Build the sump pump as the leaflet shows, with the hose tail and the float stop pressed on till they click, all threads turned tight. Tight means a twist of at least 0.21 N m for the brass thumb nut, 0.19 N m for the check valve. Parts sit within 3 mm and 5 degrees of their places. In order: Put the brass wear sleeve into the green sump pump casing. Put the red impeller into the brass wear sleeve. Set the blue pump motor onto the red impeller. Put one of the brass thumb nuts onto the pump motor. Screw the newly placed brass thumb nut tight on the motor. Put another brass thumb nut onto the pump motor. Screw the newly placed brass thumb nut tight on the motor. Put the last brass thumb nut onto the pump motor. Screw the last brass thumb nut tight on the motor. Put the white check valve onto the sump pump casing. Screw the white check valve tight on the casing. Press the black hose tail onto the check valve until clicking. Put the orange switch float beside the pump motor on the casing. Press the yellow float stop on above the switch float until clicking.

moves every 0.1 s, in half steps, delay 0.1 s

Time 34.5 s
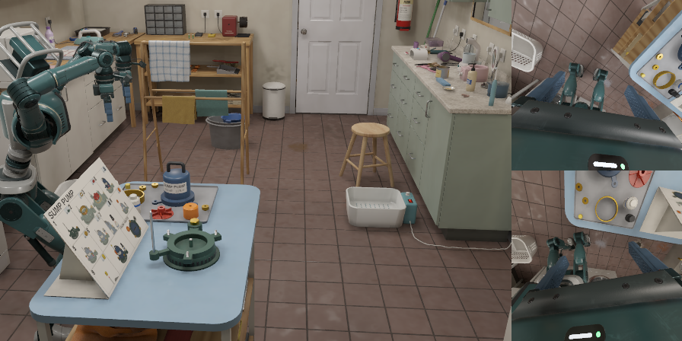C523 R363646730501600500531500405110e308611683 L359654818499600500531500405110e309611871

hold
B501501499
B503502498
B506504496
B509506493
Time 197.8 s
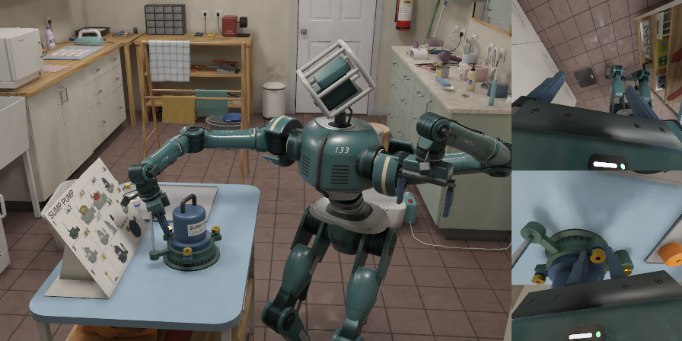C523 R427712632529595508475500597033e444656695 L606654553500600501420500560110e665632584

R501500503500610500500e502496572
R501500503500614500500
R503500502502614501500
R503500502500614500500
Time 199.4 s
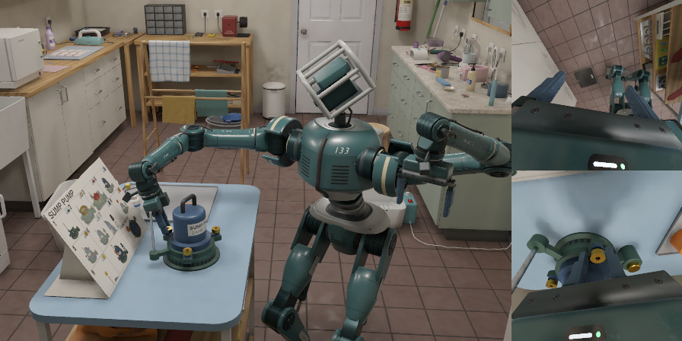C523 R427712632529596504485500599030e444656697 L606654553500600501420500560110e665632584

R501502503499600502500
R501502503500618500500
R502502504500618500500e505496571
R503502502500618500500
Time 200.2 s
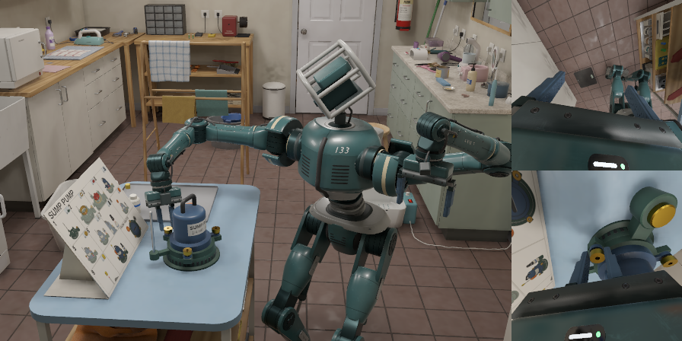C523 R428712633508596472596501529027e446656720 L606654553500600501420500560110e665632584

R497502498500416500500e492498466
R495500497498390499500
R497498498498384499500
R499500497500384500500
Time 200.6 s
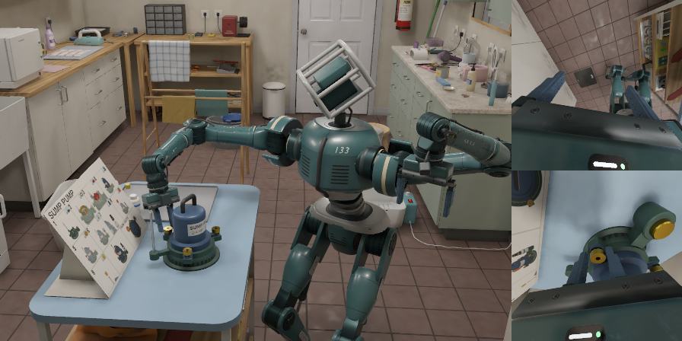C523 R427712632520596478574500567033e444656714 L606653553500600501420500560110e665632584

R499500497500382500500e496494425
R499500497500382500500
R499498497500410500484
R500500500500500500500
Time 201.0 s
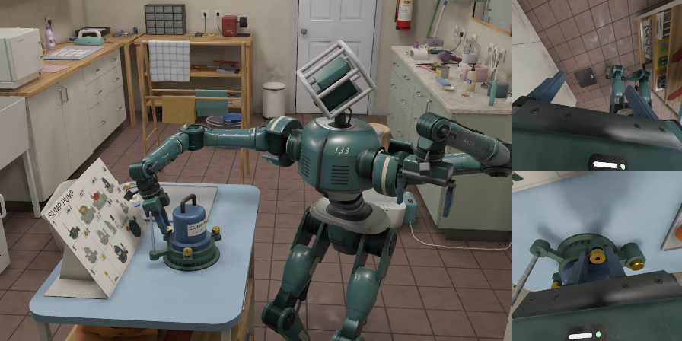C523 R427712632529596502494500600033e444656699 L606654553500600501420500560110e665632584

R499500502500582500500
R501500503500614500500
R501500503499618502500e504494575
R501500503502618501500
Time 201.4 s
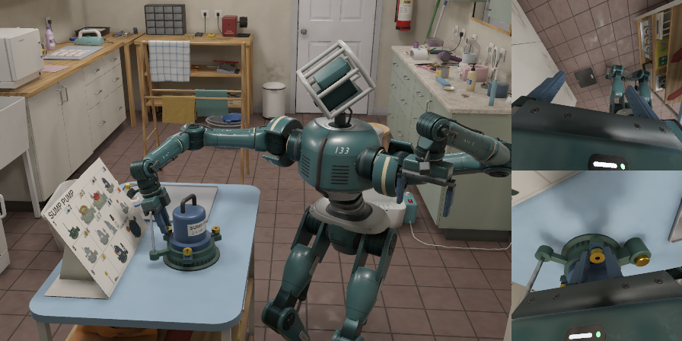C523 R427712632528596491531500595027e444657705 L606653553500600501420500560110e665632584

R502500501500618500500
R498500499500476500500
hold
hold
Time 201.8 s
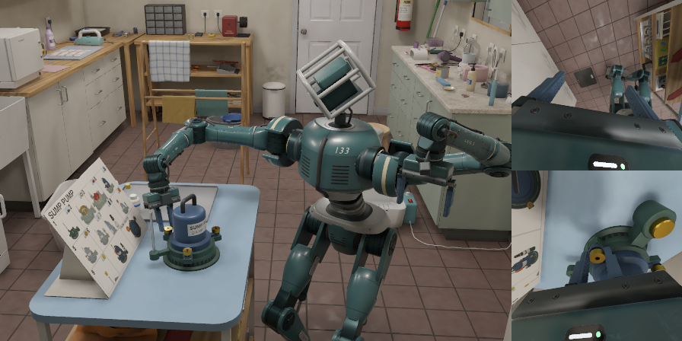C523 R427712633518596478575501566027e445656715 L606653553500600501420500560110e665632584

hold
hold
R500500500499506502500
R500500500499514502500
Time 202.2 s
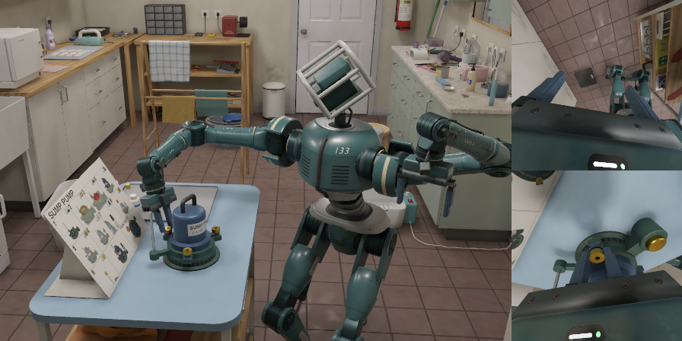C523 R427712632523596482561500579026e444656711 L606654553500600501420500560110e665632584

R499500502500520500500
R499500502500522500500
hold
hold
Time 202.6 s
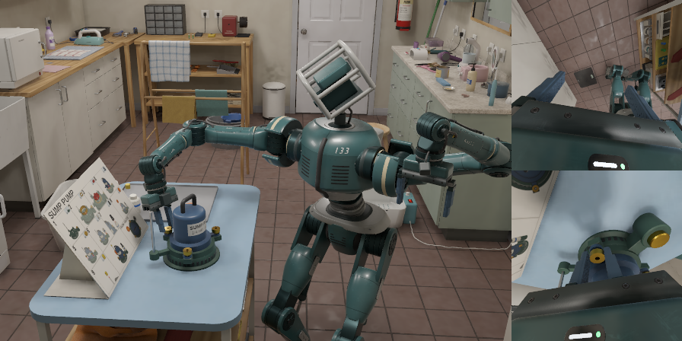C523 R427712633520596479570501571027e444656714 L606654553500600501420500560110e665632584

R500500500501504498500
hold
hold
R500500500500502500510
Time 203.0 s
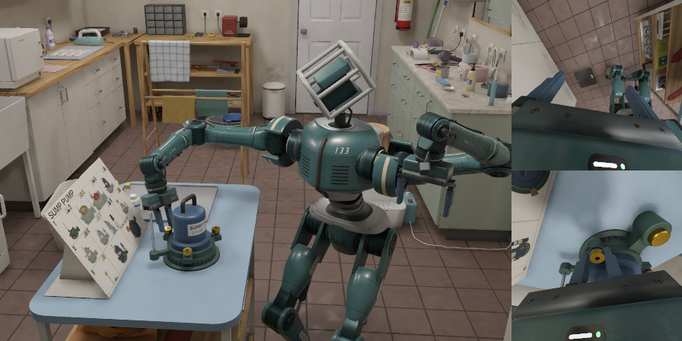C523 R427712633520596479572501570027e444656714 L606654553500600501420500560110e665632584

R500500500500502500506
hold
hold
R500498500
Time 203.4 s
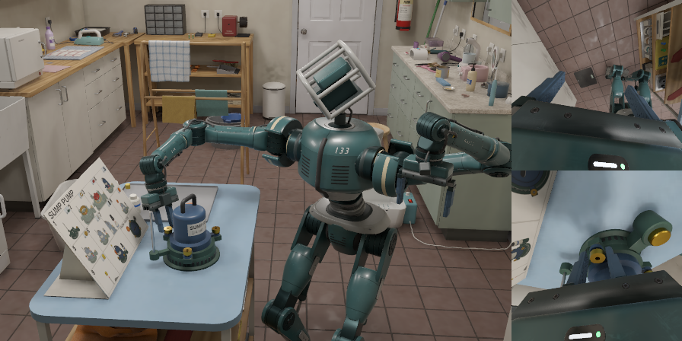C523 R427712633519596479572501569033e444656714 L606654553500600501420500560110e665632584

R499484502
R498470506500500500530
R493466532500498500500
R490470561502496501500
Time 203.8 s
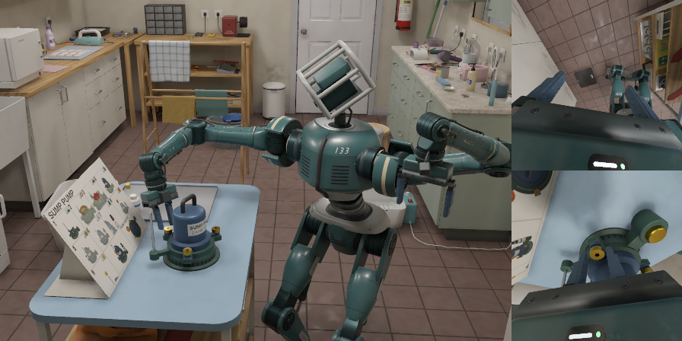C523 R427709633519596479572501569034e445656715 L606654553500600501420500560110e665632584

R484476584503496502500
R476482595503496502500
R469488600503494502500
R463490598505492503500
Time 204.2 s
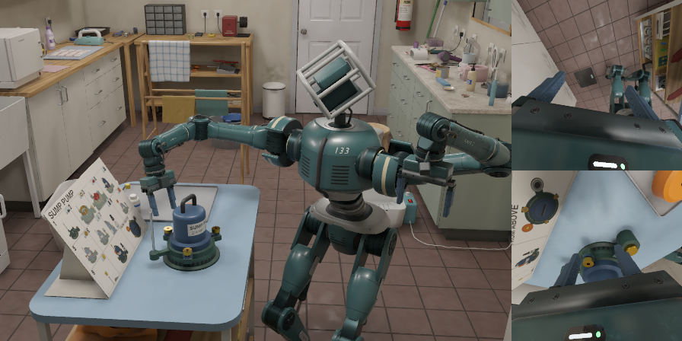C523 R423703650518596481570501571063e448656727 L606654553500600501420500560110e665632584

R454492597505492503500
R447494592505494503500
R440498588505494503500
R434500583505494503500
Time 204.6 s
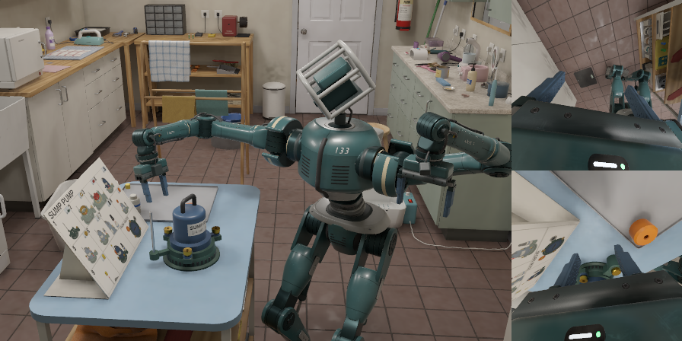C523 R414702669517597484567501575063e452658737 L606654553500600501420500560110e665632584

R427502576505494503500
R425506568504494505500e492490480
R429510555502496504500e487490472
R437512542502496504500e485492465
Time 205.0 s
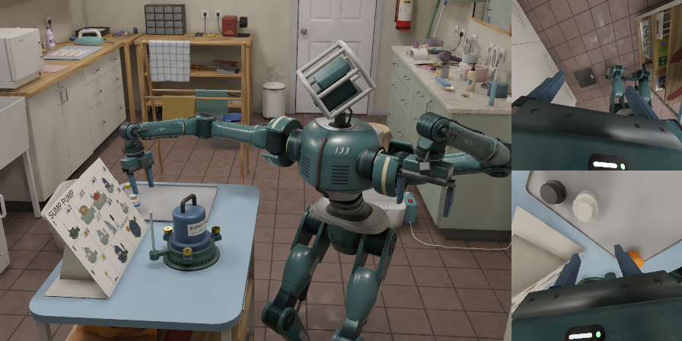C523 R397702688515598488563500578063e451657736 L606653553500600501420500560110e665632584

R458518527e486498471
R474520514e492498480
R487514505
hold
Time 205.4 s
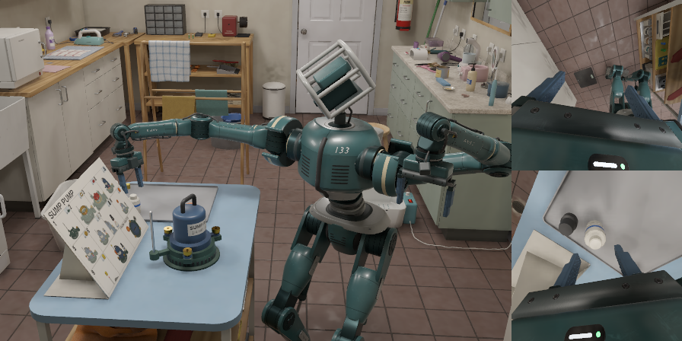C523 R387706695515598489561500579063e449656730 L606654553500600501420500560110e665632584

hold
hold
R502512501502500501500
R504526501
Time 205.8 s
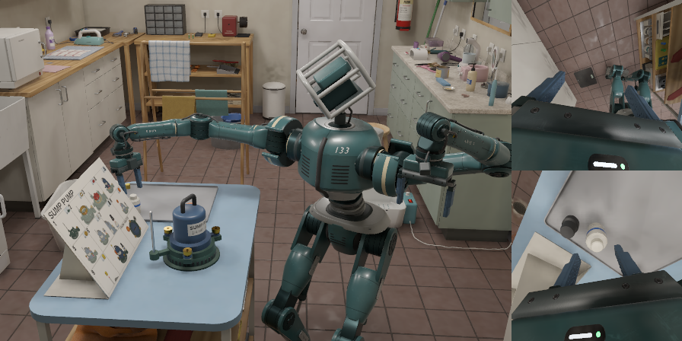C523 R386706695514598489561500579063e448656729 L606654553500600501420500560110e665632584

R503538499
R500544500
R500544500
R500540500
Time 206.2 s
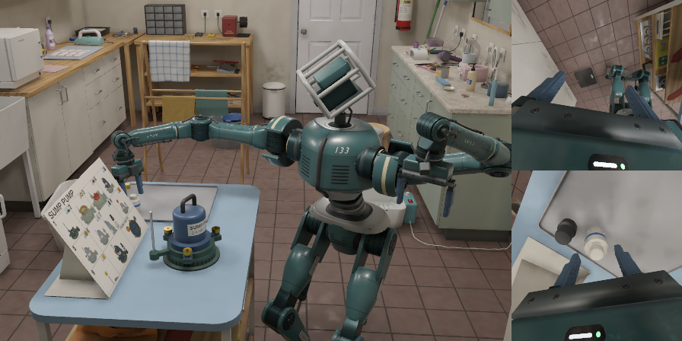C523 R387714695514599490561500579063e449658730 L606654553500600501420500560110e665632584

R500530500
R500520500
R500510500
hold
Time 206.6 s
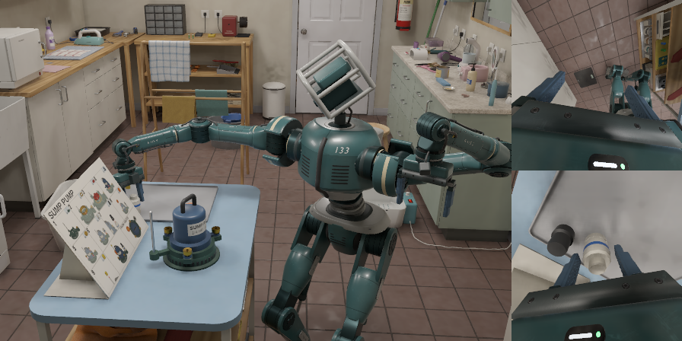C523 R387720695514599490561500579063e448660730 L606654553500600501420500560110e665632584

hold
R500500500500498500472
hold
R500500500500500500500
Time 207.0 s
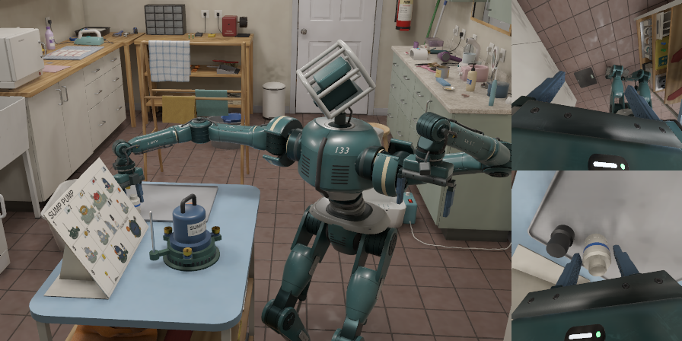C523 R387721695514599490561500580054e448660730 L606654553500600501420500560110e665632584

hold
hold
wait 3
R504484498
R510470492500498500500
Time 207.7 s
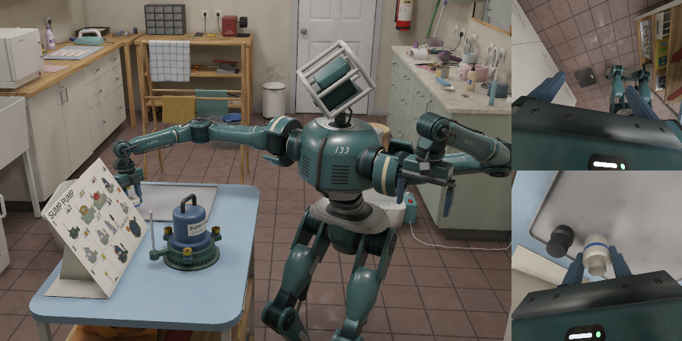C523 R387721695514599490561500579044e448660730 L606654553500600501420500560110e665632584

R526462479500492500500
R548462465500488500500
R565466450500482500500
R575468442501478498500
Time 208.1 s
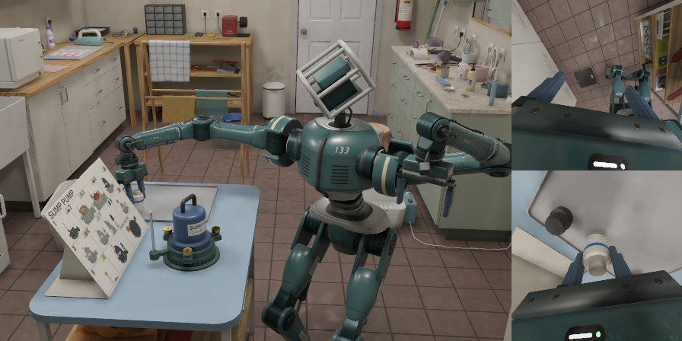C523 R393714691514599491556500583044e450659734 L606654553500600501420500560110e665632584

R581470441499474497500
R582474440498472499500
R582476440499470497500
R582476437499470497500
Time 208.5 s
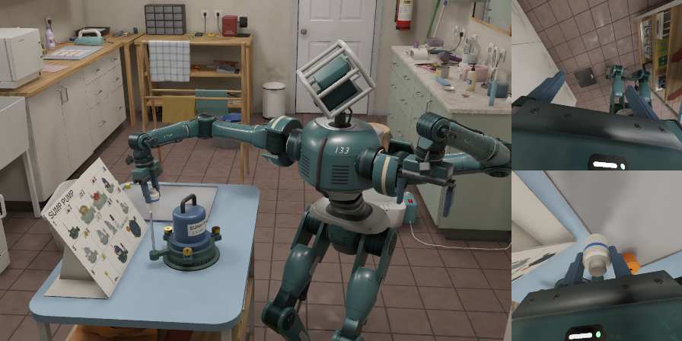C523 R410708678515599493540500592044e452658738 L606654553500600501420500560110e665632584

R584478436499470497500
R582480440498470499500e491488477
R582484440500472500500e489484473
R579488440501476498500
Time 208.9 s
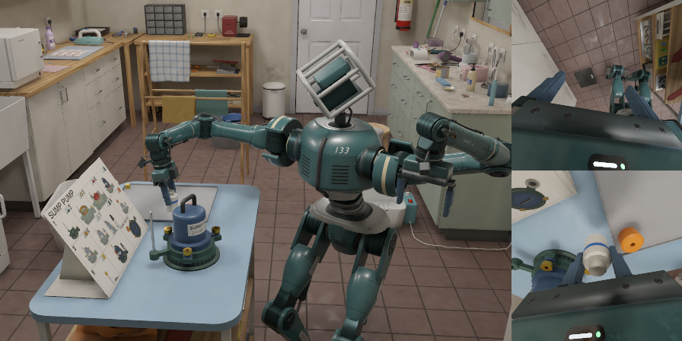C523 R429703665517599497517500598044e450657735 L606653553500600501420500560110e665632584

R572496447501480498500
R561502457498486499500
R542510470498492499500
R524514482498494499500
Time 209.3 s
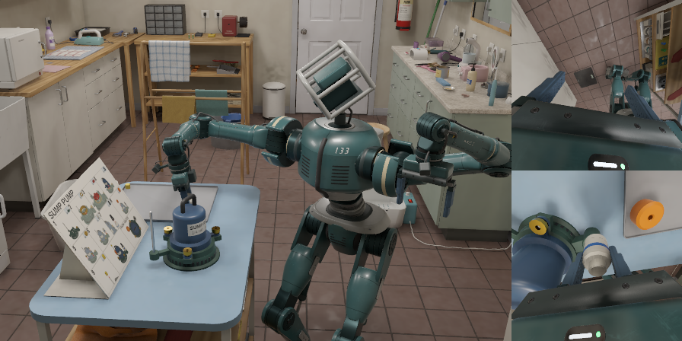C523 R445702654517599500503500600044e448655728 L606654553500600501420500560110e665632584

R509510494
hold
R500500500
hold
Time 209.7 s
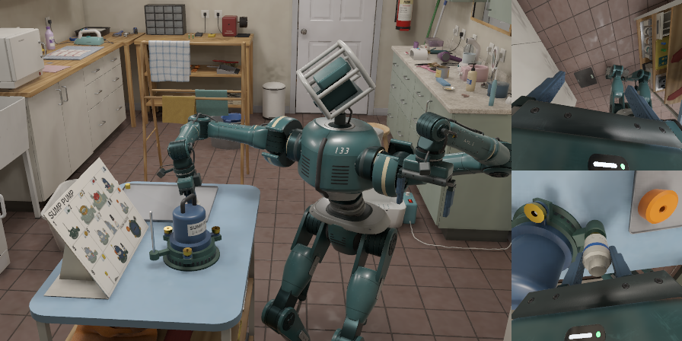C523 R448704652517598500500500600044e447655726 L606654553500600501420500560110e665632584

hold
R500502500
R500504500
R500506500
R500510500
R500512500
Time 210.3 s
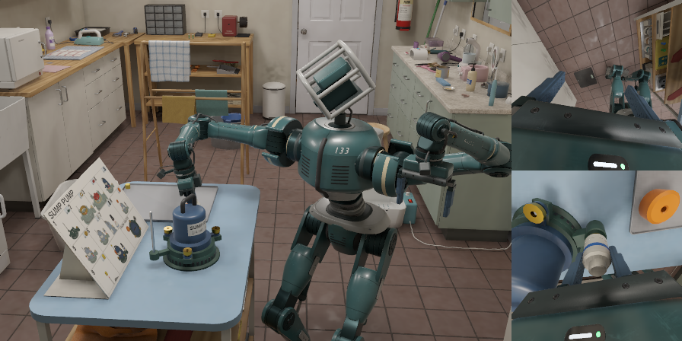C523 R448705652517598500500500600044e447655726 L606654553500600501420500560110e665632584

R500512500
R500510500
R500506500500508500500
R499502497500548500500
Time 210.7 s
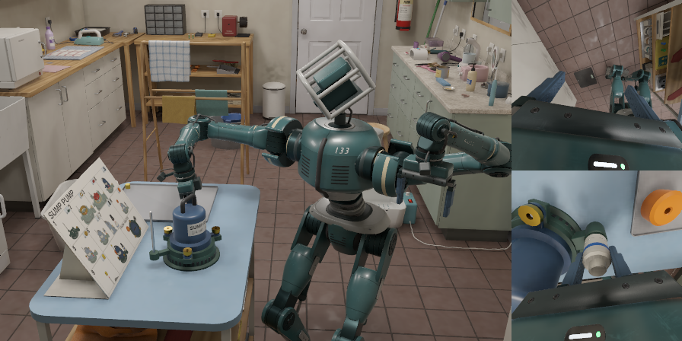C523 R448707652517598500500500600044e447656726 L606654553500600501420500560110e665632584

R499504497500590500500
R499504497500610500500
R499504497502614501500
R499504497502614501500
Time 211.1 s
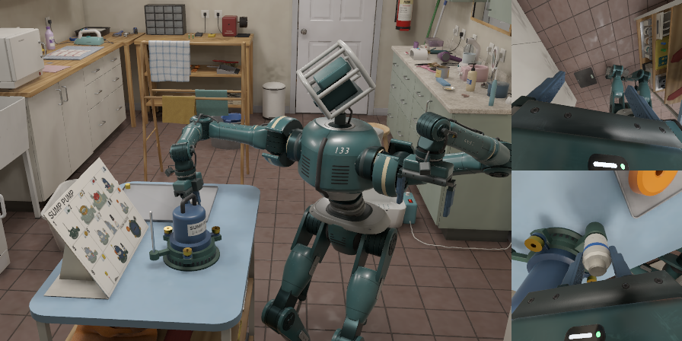C523 R448707651515598490554500584044e449657731 L606654553500600501420500560110e665632584

R498504496502614501500e509500518
R497504498502614501500
R497504498503614499500
R498504499503616499500
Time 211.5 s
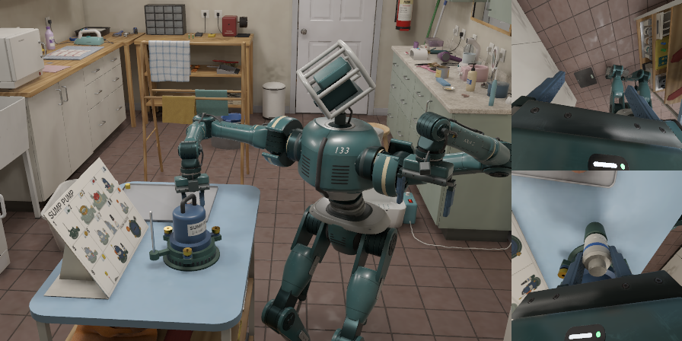C523 R447708651504598483597500525044e451658736 L606653553500600501420500560110e665632584

R498504499503614499500e495492487
R498504499503614499500
R497504501503614499500
R497504501503614499500
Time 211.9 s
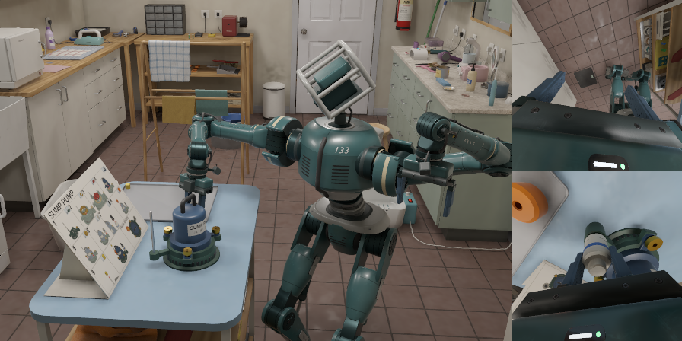C523 R447708651488598486575500433044e450657734 L606653553500600501420500560110e665632584

R497504501503614499500e485488461
R497504501503614499500
R497504501503606499500
R498504499503564499500
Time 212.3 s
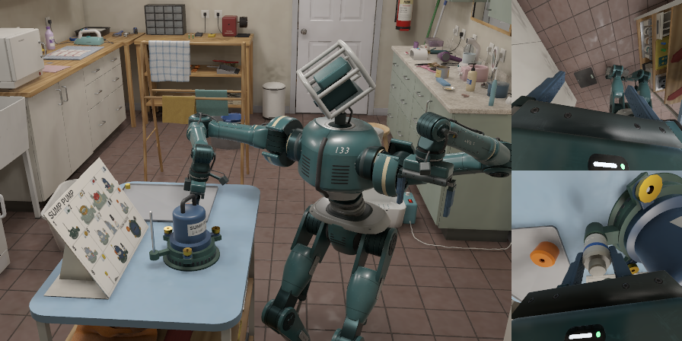C523 R447708652482598500497499400044e447655726 L606654553500600501420500560110e665632584

R498504499501522498500
hold
hold
R499504497501452498510
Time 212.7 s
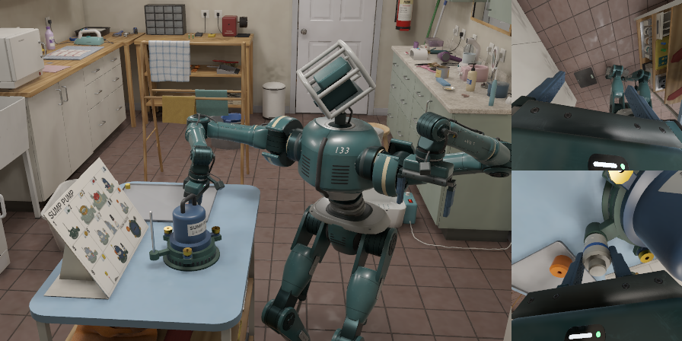C523 R447708652483598505469499405044e447655724 L606654553500600501420500560110e665632584

R501504496501402498509e509500526
R501504498501384498500
R503500499500386500500
R503500499500384500500
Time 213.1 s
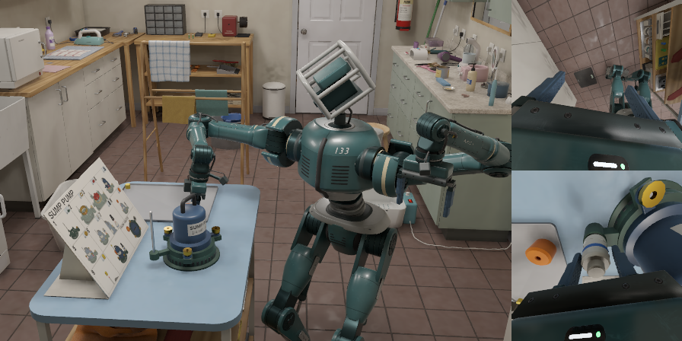C523 R447708651483599495526500404053e448655729 L606654553500600501420500560110e665632584

R501500498500384500500
R501500498498384499500
R501500498498384499500
R502500501500386500500
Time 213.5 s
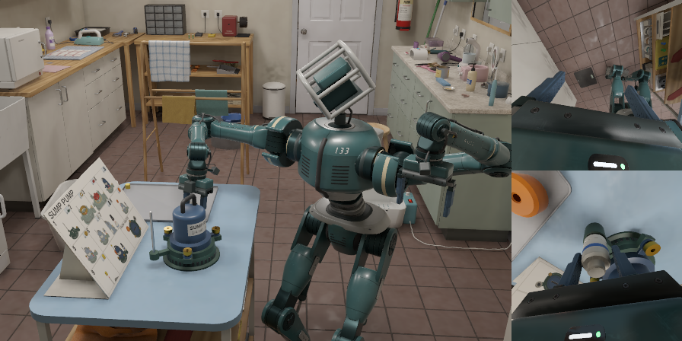C523 R447708651493598484591500459053e451658735 L606654553500600501420500560110e665632584

R502500501500386500500
R502500501500384500500e496492488
R502500501498384499500
R502500501498384499500
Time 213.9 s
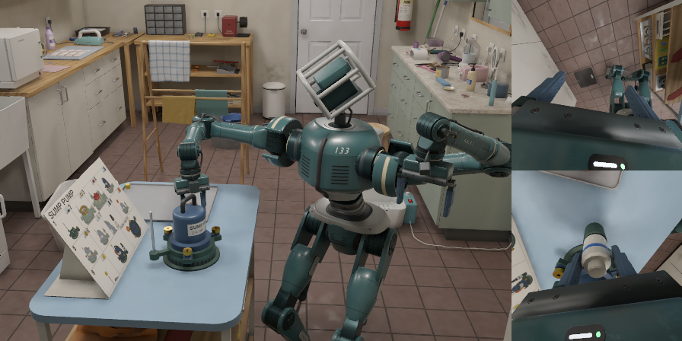C523 R448708651508599485590500544053e450657734 L606653553500600501420500560110e665632584

R501500503500384500500
R499500502500384500500e488490465
R500500500500402500481
R500498500500482500500
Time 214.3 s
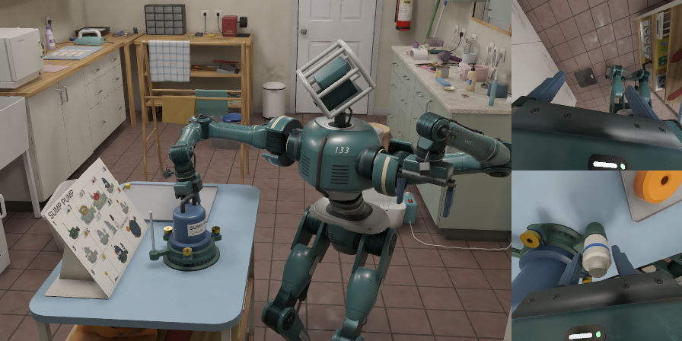C523 R448708652517598496524500597053e448656728 L606654553500600501420500560110e665632584

R500500500500570500500
R499500497499610502500
R499500497501616503500
R499500497502618501500
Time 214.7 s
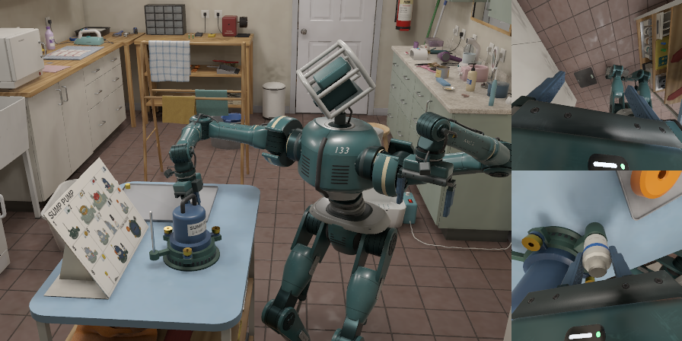C523 R448708651515598491550500586045e449657731 L606653553500600501420500560110e665632584

R499500497500618500500
R499500497502618501500
R498500499502618501500
R500500500502616501500e499494497
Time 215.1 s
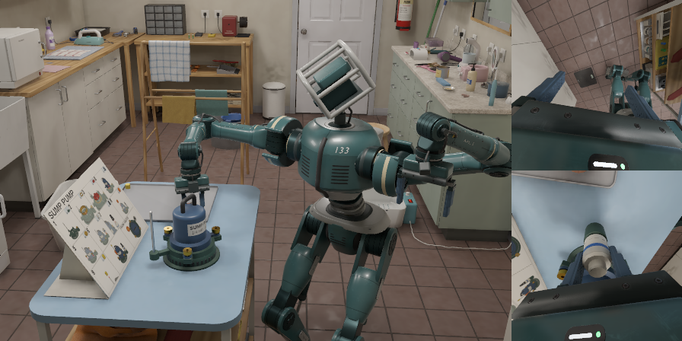C523 R448708651505598483597500525045e451658736 L606653553500600501420500560110e665632584

R500500500502616501500
R500500500502616501500
R500500500502618501500e489490470
R500500500502618501500
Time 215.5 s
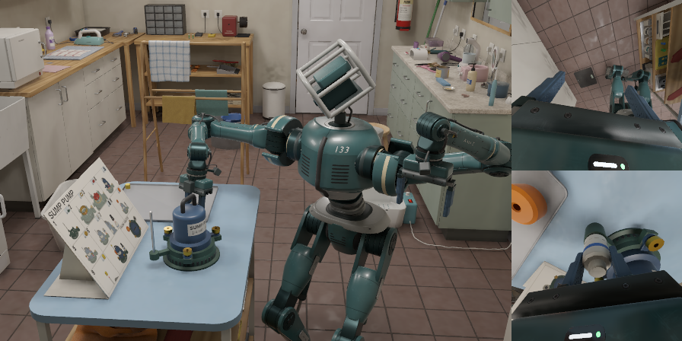C523 R447708651489598487574499432044e450657734 L606653553500600501420500560110e665632584

R500500500503618499500
R500500500503618499500
R502500501503600499510e489488463
R501500498503518499508
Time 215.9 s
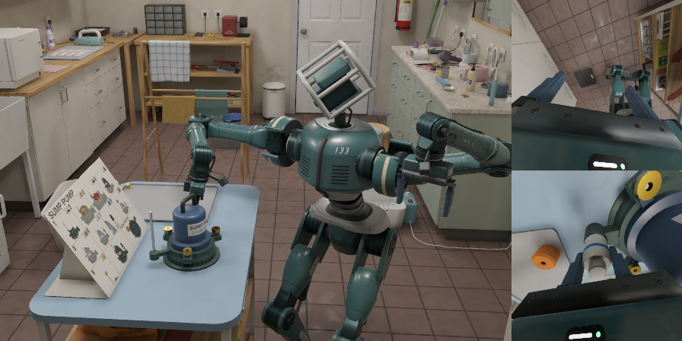C523 R447708652483598500493499400044e447655726 L606653553500600501420500560110e665632584

R502500497503430499500
R502500497501390498500
R502500497501380498500
R502500497500380500500
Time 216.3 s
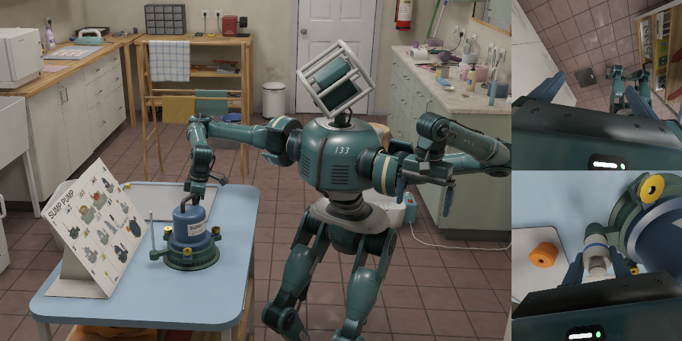C523 R447708651483598496520499402045e448656729 L606653553500600501420500560110e665632584

R503500499500382500500
R503500499500382500500
R501500498500382500500
R500500500500382500500e505498506
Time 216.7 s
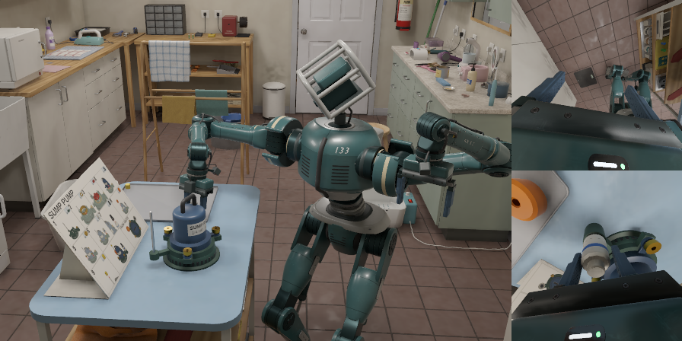C523 R448708651492598484589500455052e450658735 L606654553500600501420500560110e665632584

R502500501500382500500
R502500501498384499500
R502500501500384500500
R502500501500382500500e491492474
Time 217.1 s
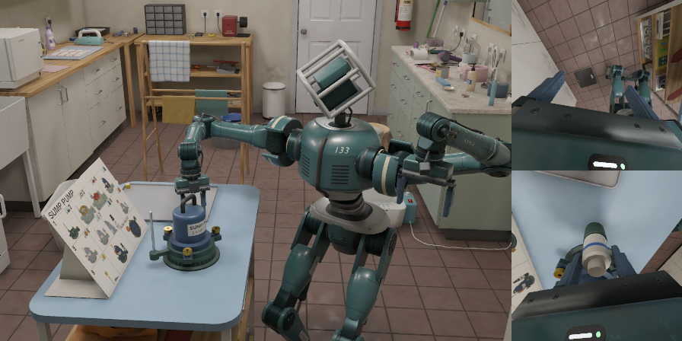C523 R448708651507598484591500541052e450658735 L606654553500600501420500560110e665632584

R501500503500382500500
R499498502500382500500
R499500502501400498482
R500502500500480500500
